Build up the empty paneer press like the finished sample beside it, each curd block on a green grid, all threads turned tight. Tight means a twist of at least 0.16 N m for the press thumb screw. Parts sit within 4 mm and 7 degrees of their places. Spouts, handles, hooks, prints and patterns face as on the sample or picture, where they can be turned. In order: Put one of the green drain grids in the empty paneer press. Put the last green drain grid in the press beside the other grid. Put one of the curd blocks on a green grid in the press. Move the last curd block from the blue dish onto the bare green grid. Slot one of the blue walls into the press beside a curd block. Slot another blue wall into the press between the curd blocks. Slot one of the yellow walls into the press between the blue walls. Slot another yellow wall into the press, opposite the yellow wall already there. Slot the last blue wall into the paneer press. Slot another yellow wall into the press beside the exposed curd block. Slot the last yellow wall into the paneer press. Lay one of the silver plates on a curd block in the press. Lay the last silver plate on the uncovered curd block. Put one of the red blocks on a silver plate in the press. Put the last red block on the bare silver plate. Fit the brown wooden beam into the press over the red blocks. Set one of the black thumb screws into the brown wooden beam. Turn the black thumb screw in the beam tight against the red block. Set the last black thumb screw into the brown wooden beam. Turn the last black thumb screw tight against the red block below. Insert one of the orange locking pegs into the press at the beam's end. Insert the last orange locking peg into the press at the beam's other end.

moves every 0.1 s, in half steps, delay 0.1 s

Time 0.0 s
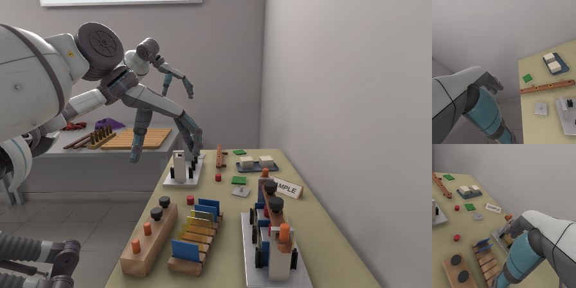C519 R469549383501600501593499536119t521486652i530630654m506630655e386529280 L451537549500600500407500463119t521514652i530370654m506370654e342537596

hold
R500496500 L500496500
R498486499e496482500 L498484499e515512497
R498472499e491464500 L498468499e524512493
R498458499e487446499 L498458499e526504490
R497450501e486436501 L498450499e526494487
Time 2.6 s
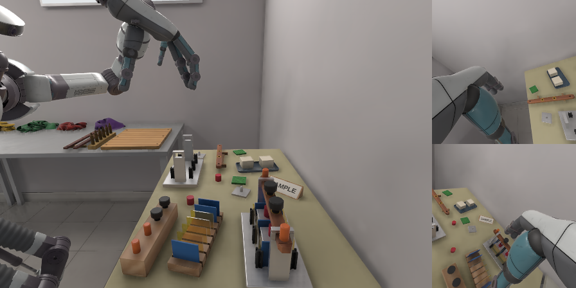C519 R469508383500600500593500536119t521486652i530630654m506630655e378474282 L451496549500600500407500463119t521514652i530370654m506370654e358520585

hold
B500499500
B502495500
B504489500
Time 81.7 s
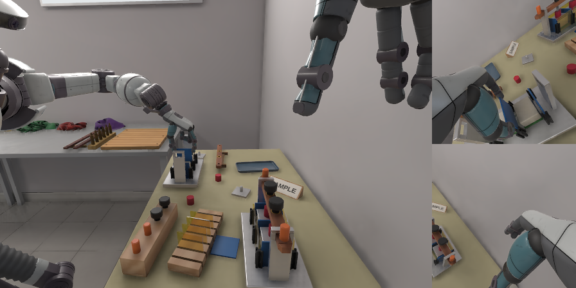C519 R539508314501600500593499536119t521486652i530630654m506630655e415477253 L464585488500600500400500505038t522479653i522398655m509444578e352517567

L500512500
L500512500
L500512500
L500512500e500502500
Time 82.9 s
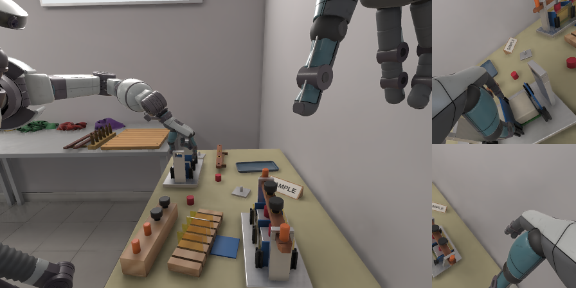C519 R539508314501600500593499536119t521486652i530630654m506630655e415476253 L464593488500600500400500505038t522480653i522398655m509444578e353521566

Li501500500
Li500499500
Lt500501500
Lt500502500i500498500
Lt500507500i500494500m500501503
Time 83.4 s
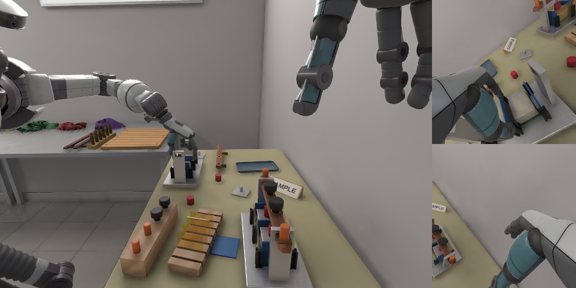C519 R539508314501600500593499536119t521486652i530630654m506630655e415476253 L464593488500600500400500505042t522482653i522396655m509444578e353521566

Lt500508500m500501507
Li500498500m500499509
L500498500i500502500m500500508
L500490500m500500507
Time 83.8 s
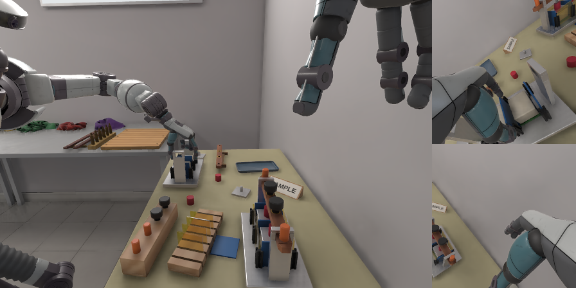C519 R539508314501600500593499536119t521486652i530630654m506630655e415476253 L464594488500600500400500505051t522490653i522391655m509445586e353521566

L500480500i500502500m500501505e496488503
L500468500e496478503
L500462500
L500464500m500500501
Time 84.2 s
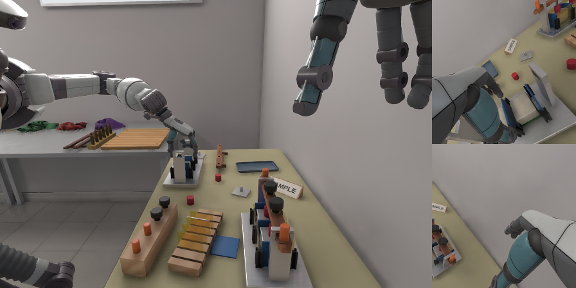C519 R539508314501600500593499536119t521486652i530630654m506630655e415477253 L464589488500600500400500505050t522490653i522393655m509446592e352518567

L500476500500500500500
hold
hold
hold
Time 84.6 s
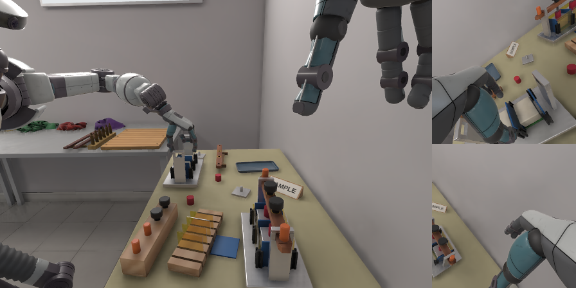C519 R539508314501600500593499536119t521486652i530630654m506630655e415477253 L464585488500600500400500505050t522490653i522393655m509446593e352517567

hold
hold
Lt500501500i500499500m500500501
Lt500506501i503492501m499498516
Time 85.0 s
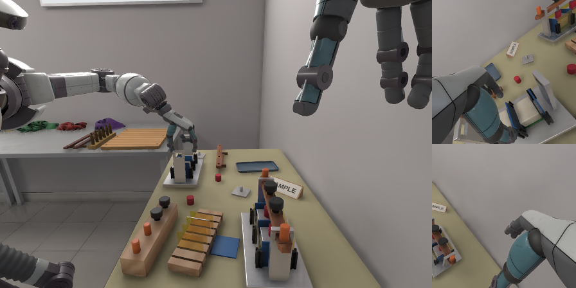C519 R539508314501600500593499536119t521486652i530630654m506630655e415477253 L464585488500600500400500505050t522490653i522393655m509446593e352517567

Lt500515501i506484501m498484541
Lt500517500i508485500m499449556
Lt500516497i508488498m501436541
Lt500509498i506493498m502446518
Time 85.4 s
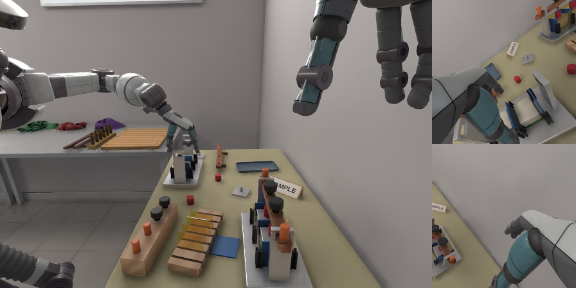C519 R539508314501600500593499536119t521486652i530630654m506630655e415477253 L464585488500600500400500505091t521507654i529377656m507414647e352517567

Lm502470502
Lm501486500
hold
hold
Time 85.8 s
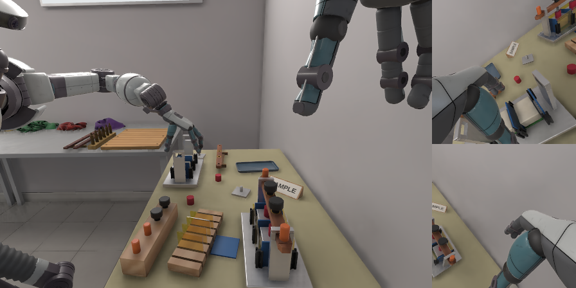C519 R539508314501600500593499536119t521486652i530630654m506630655e415477253 L464585488500600500400500505119t521513652i533373655m509371655e352517567

L500496500t500496501i500499500
L500486500t500493501i500503500m500504500
L501470498t500490501i500507500m500507500
L501446494500496500500t500490500i500509500m500510500
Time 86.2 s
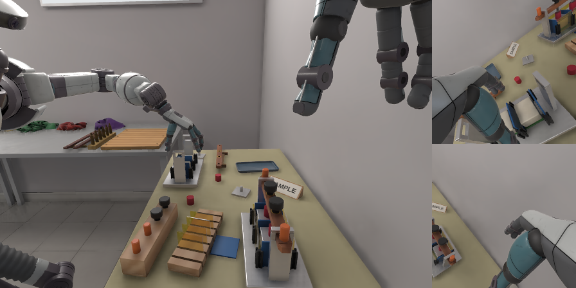C519 R539508314501600500593499536119t521486652i530630654m506630655e415477253 L464582488500600500400500505110t522506653i533377655m509374655e352516567

L505428482500492500500t500489500i501509500m500511500e517466494
L512420458500484500500t500489500i501509500m500511500e545456484
L517428432500476500500t500489500i500510500m500511500e574456475
L522454411500468500500t500489500i500511500m500510500e602464461
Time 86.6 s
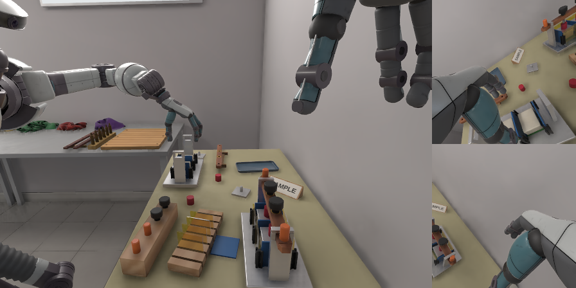C519 R539508314501600500593499536119t521486652i530630654m506630655e415477253 L465568480500600499400500495083t522492653i534389655m509388655e360509564

L525478402500462500500t500489500i500511500m500511500e625474444
L525508397502460501500t500490500i500511500m500511500e636484432
L525518397502460501500t500491500i500511500m500511500e639488419
L527514398501462498500t500492500i500511500m500511500e632488411
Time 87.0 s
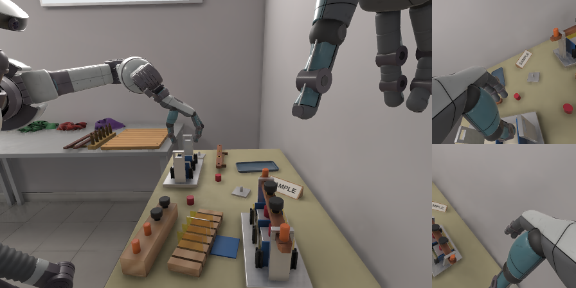C519 R539508314500600500593500536119t521486652i530630654m506630655e415477253 L470566463500600500404500472060t521481653i534402655m509400655e378506556

L524522399502462501500t500492500i500511500m500511500e629502404
L525520397500460500500t500491500i500511500m500511500e623504394
L527518398500460500500t500491500i500511500m500511500e615508388
L527518398500460500500t500490500i500506500m500511500e605500382
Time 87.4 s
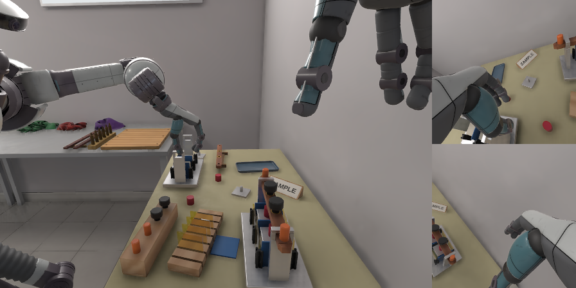C519 R539508314501600500593499536119t521486652i530630654m506630655e415477254 L475570443500600499416500446035t521471653i534416655m509414655e404505537

L522524398502462501500t500490500i500506500m500506500e595470370
L525516397503462499500t500496500i500505500m500506500e584438361
L524518399503462499500t500496500e574458363
Re500502500 L524520399500460500500t500497499i500503499m500503499e562472363
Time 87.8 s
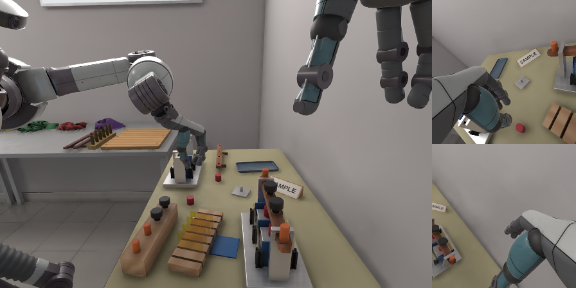C519 R539508314501600500593500536119t521486652i530630654m506630655e415476253 L481574420500600500436500423017t522461654i534424655m509424655e427498505

L526520400500460500500t500499500i500501500e554484361
Re500500500 L528518401500460500500t500499500e549520371
L525518402500462500500i500499500m500499500e545578386
L521526413500468500500e535588405
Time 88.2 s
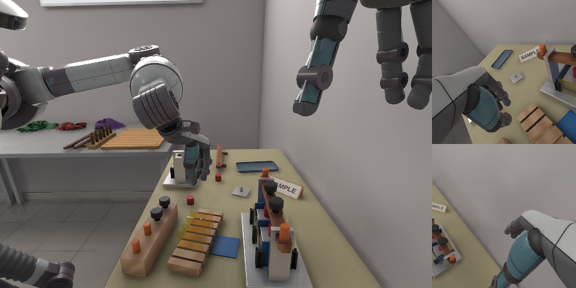C519 R539508314501600500593499536119t521486652i530630654m506630655e415476253 L487578400500600500460500409014t522459653i534425655m509425654e438502479

L517532429501474498500e524562412
L511532456499482497500
L504528480
L501520498
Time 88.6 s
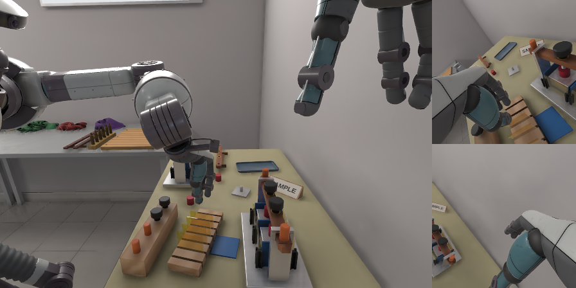C519 R539508313501600500593499536119t521486652i530630654m506630655e415476253 L489584389500600500473500404014t522459653i534425654m509425654e441512467

L501508503500500500500
hold
hold
hold
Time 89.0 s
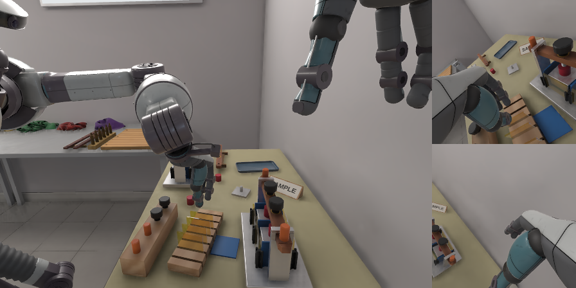C519 R539508314501600500593499536119t521486652i530630654m506630655e415476253 L489585390500600500473500404014t522459653i534425654m509425654e441513467

L500512500
L501524503
L501538503
L501542503
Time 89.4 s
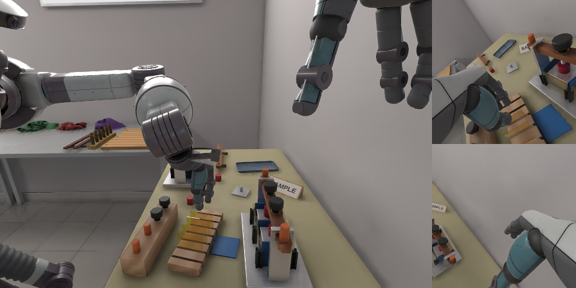C519 R539508314501600500593499536119t521486652i530630654m506630655e415476253 L489589390500600500473500404014t522459653i534425654m509425654e441515467

L500540500
L500530500t500498500i500501500m500501500e500528500
L500518500t500495500i500505500m500504500e500522500
L500508500
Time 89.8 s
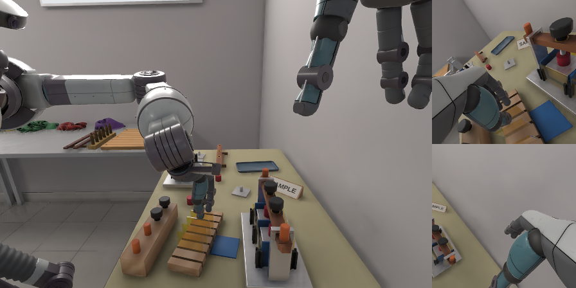C519 R539508314501600500593499536119t521486652i530630654m506630655e415476253 L489596390500600500473500404011t522457653i534426655m509426654e441521467

L499504497t500495500i500505500m500504500
Lt500495500i500505500m500504500
L499502497t499495500i500505500m500504500
Lt499500500i499500500m500504500
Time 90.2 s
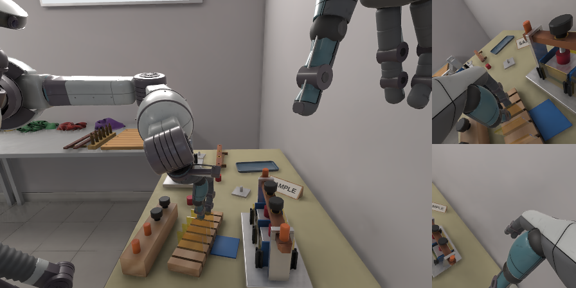C519 R539508314501600500593499536119t521486652i530630654m506630655e415476253 L489596390500600500473500404001t522453654i534431655m509431654e441521466

Lt500496498i499502499m500501499
L500502500t501489496i499505498m500503498
Lt502482494i499509497m500505497
L500494500t502482494i498510497m499507497
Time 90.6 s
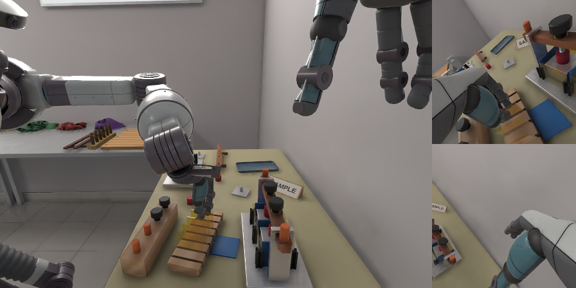C519 R539508314501600500593499536119t521486652i530630654m506630655e415476253 L489596390500600500473500404000t522451653i534432655m509431654e441521466

L500482500
L500468500
L499456502i498509496
L497450514500506500500
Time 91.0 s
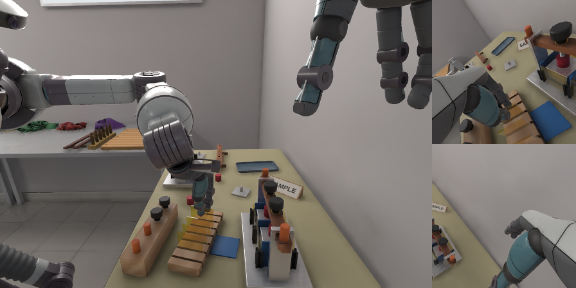C519 R539508314501600500593499536119t521486652i530630654m506630655e415476253 L489591390500600500473500404000t521451653i534433655m508431654e441519467

L494446536500516500500
L490454559500526500500e484454578
L487466577500532500500e476442592
L486476586500536500500e467426601
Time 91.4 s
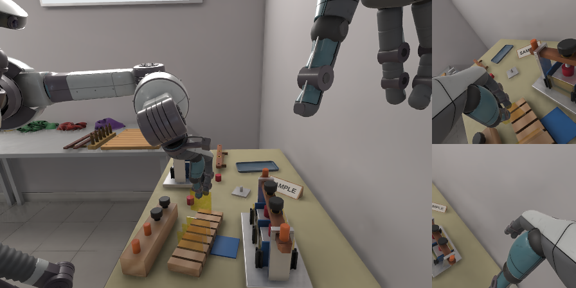C519 R539508314501600500593499537119t521486652i530630654m506630655e415476253 L487582400501600500458500409000t521451653i534432655m508431654e438510480

L485478588500538500500e459424603
L485480588502538501500e454442603
L485478588503538499500
L485480588500538500500
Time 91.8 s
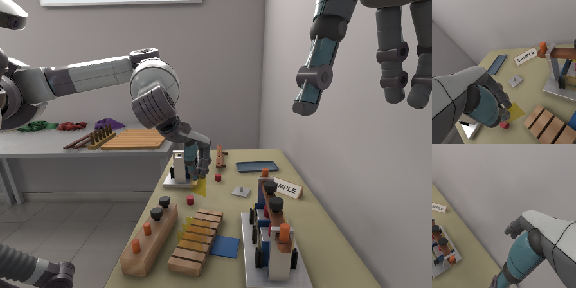C519 R539508314501600500593499536119t521486652i530630654m506630655e415477253 L484578417501600501435502424000t521451653i534432655m508431654e429498501

L485480588500538500500e434476610
L487480589500538500500
L485478588501538498500e421498609
L484482587500538500500
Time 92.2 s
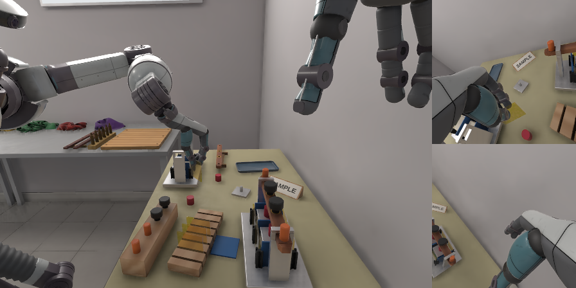C519 R539508314501600500593499536119t521486652i530630654m506630655e415476253 L481574435502600501417503444000t521451653i534432655m508431654e415495523

L485480588500538500500
L487476589498538499500
L484482590498536499500e394500592
L485482588498536499500e391500586
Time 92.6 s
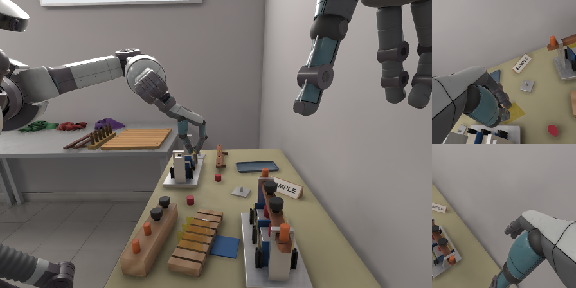C519 R539508314501600500593499536119t521486652i530630654m506630655e415477253 L479570450503600501406503465000t521451653i534432655m508431654e400496539

L486482586501538498500e391506577
L486492586501538498500e389512571
L484512587500538500500
L488530576498532499500
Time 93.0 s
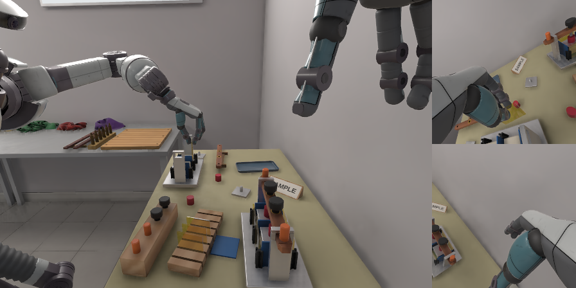C519 R539508314501600500593499536119t521486652i530630654m506630655e415477253 L475568470504600501400504494000t521451653i534432655m508431654e373498557

L492552555498522499500
L497560530500512500500
L500550512m500508496e493520505
L502530501500502500500
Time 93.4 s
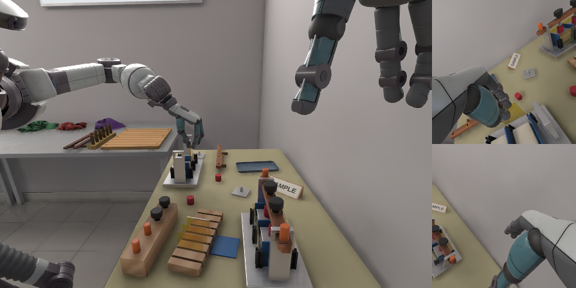C519 R539508314501600500593499536119t521486652i530630654m506630655e415477253 L474578478504600500400504505000t521451653i534432655m509431654e366505561

L499512497
hold
hold
hold
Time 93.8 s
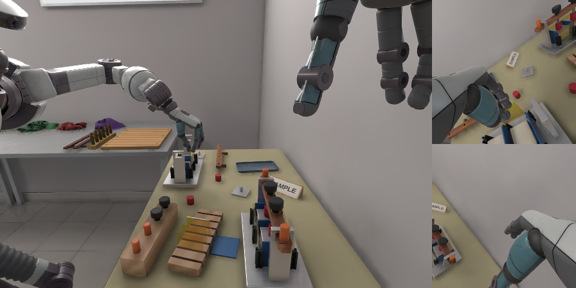C519 R539508314501600500593499536119t521486652i530630654m506630655e415476253 L474580478504600500400504505000t521451653i534432655m509431654e366505561

L502500501
L499504502498496499500
L497506501498494499500
L496510500
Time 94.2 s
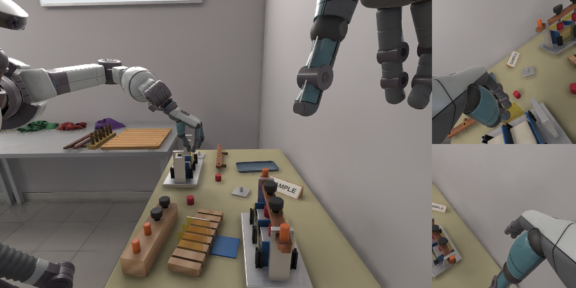C519 R539508314501600500593499536119t521486652i530630654m506630655e415476253 L474581478505600499400505503000t521451653i534432655m509431654e366506562

L497512501
L500514500
L502512501
L500512500
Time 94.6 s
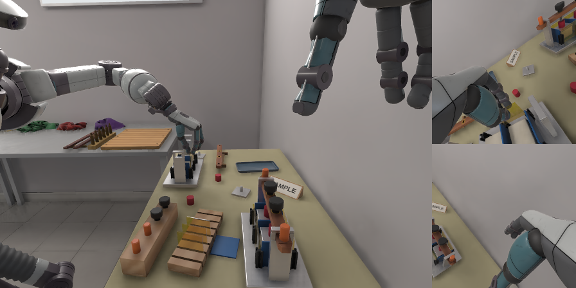C519 R539508314501600500593499536119t521486652i530630654m506630655e415476253 L473583478505600499400505502000t521451653i534432655m509431654e366507562

L500512500
L500512500
L500512500
L500512500
